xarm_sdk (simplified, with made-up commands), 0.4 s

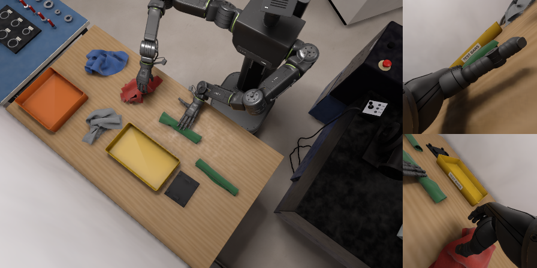R 517 -381 933, 0 0 -100, 99 17 0, 59, tips 13 4 104, 18 74 105, 4 75 106, -10 75 102, -23 76 91. L 528 -145 800, 40 0 -92, -92 0 -40, 81, tips 103 -3 28, 23 -123 79, 4 -130 85, -15 -124 80, -34 -104 70. Base. Camera 874 176 2095, -24 -16 -96, -55 84 0
right.set_servo_cartesian([517.5, -380.6, 933.4, -179.9, 0.1, 99.9])
right.set_gripper_position(619)
right.move_thumb(12.6, 3.5, 104.4)
right.move_index(17.6, 74.5, 105.3)
right.move_middle(3.5, 75.2, 105.5)
right.move_ring(-10.4, 75.2, 101.8)
right.move_little(-23.3, 75.7, 91.5)
left.set_servo_cartesian([527.7, -145.4, 800.3, -156.4, 0.3, -89.9])
left.set_gripper_position(850)
left.move_thumb(103.1, -3.5, 27.9)
left.move_index(23.0, -122.8, 78.8)
left.move_middle(3.9, -129.7, 84.7)
left.move_ring(-14.5, -123.5, 80.0)
left.move_little(-33.7, -104.3, 70.5)
base.move(0.0, 0.0, 0.0)

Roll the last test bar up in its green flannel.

right.set_servo_cartesian([517.6, -380.6, 933.0, -179.9, 0.1, 99.9])
right.set_gripper_position(623)
right.move_thumb(12.1, 3.3, 104.0)
right.move_index(17.7, 75.0, 105.5)
right.move_ring(-9.9, 75.3, 101.7)
right.move_little(-23.4, 76.6, 91.5)
left.set_servo_cartesian([527.9, -145.5, 795.4, -156.6, 0.2, -90.0])
left.move_thumb(103.4, -3.3, 27.9)
left.move_index(23.0, -122.3, 79.1)
left.move_middle(3.3, -128.7, 85.9)
left.move_ring(-14.6, -122.0, 81.9)
left.move_little(-33.8, -104.4, 70.6)
base.move(0.1, -0.1, 0.0)
